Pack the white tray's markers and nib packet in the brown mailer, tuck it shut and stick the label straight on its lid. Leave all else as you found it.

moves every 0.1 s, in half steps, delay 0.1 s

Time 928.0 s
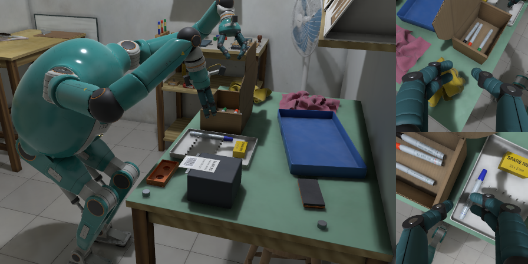C526 R507616524523597510513507401027t500477645i512521646m488521647e439592480 L535592613514577437402500478030t500524646i512477647m488477647e491593696

R505522489503534515500
R508526490503534515500e507494507
R508526490503532515500e504486507
R508530490502530513500
R507540493502526511500
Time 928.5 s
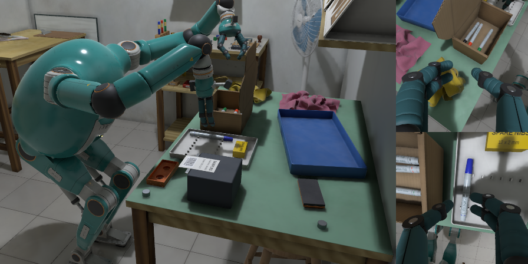C526 R508622521512599507483509402027t500477645i512521646m488521647e441590482 L535592613514577437402500478030t500524646i512477647m488477647e491593696

R506540494503518508500
R503518498
hold
hold
hold
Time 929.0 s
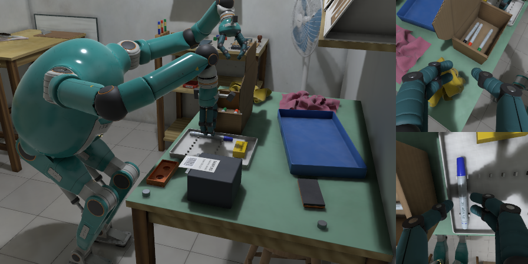C526 R509628520508599507469509405027t500477645i512521646m488521647e442593483 L534592613514577437402500478030t500524646i512477647m488477647e491593696

R502512499t500505500i500496500m500495500
R502522499
R500528500t500505500i500495500m500495500
R500526500t500505500i500495500m500495500
Rt500505500i500495500m500495500
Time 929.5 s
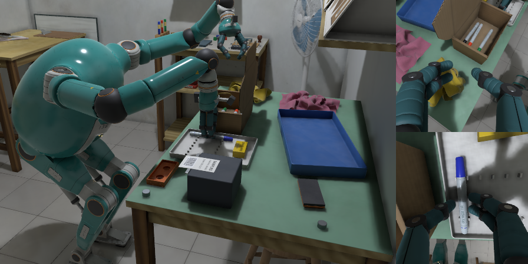C526 R510633520508599507470509405018t500482645i512517646m488517647e442595482 L535592613514577437402500478030t500524646i512477647m488477647e491593696

R500506500t500505500i500495500m500496500
Rt500500499i500495500m500501500
Rt500503499i500499500m500499500
Rt500504498i500499499m500498499
R500504500m500498500
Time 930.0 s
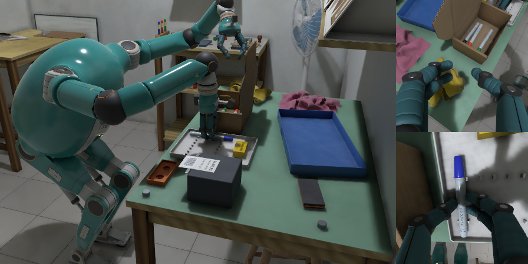C526 R510633520508599507469509405013t500484645i512513647m488514646e442595482 L534592613514577437402500478030t500524646i512477647m488477647e491593696

R500502500i500498499
hold
R500500500
R500492500
R501480502
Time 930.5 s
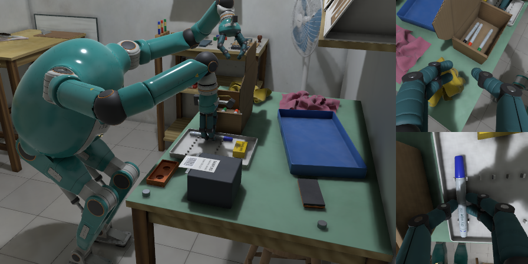C526 R509633520508599507470509405012t500485645i512514646m488514646e442595482 L535592613514577437402500478030t500524646i512477647m488477647e491593696

R499458503497494499500
R496442505497488499500
R494444509496478498500e500460507
R492454513496468498500e499456506
R490460514493464497500e500470507
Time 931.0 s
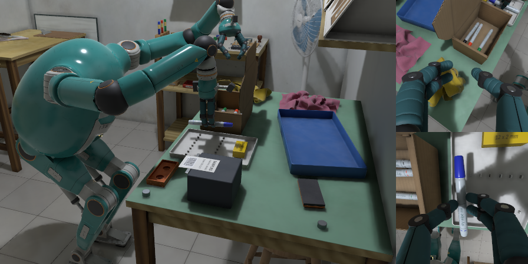C526 R509621522508600506482507402012t500485645i512514647m488514647e443589484 L535592613514577437402500478030t500524646i512477647m488477647e491593696

R493466514493464497500e501472509
R499474520496464498500e503468512
R505478526496466498500e509472518
R509482528493466497500e517486522
R513484530493464497500e517494522
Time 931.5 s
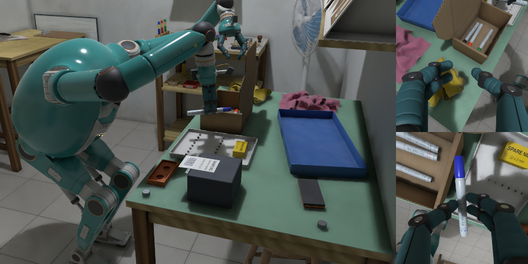C526 R508613527509600503516502401012t500485645i512514647m488514647e443581487 L534592613514577437402500478030t500524646i512477647m488477647e491593696

R516488535495464496500m500496499e522496526
R520488537495464496500e522492529
R520492537493464497500
R523494538493464497500
R524496539493464497500
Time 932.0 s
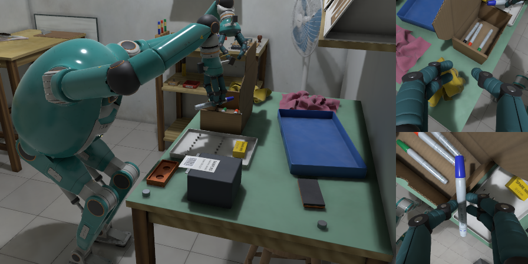C526 R513610537511599501549496413012t500485645i512514647m488514647e449579495 L535592613514577437402500478030t500524646i512477647m488477647e491593696

R524498539495466496500
R524500539495466496500
R524500539495464496500
R524502539492464496500
R526504540492464496500
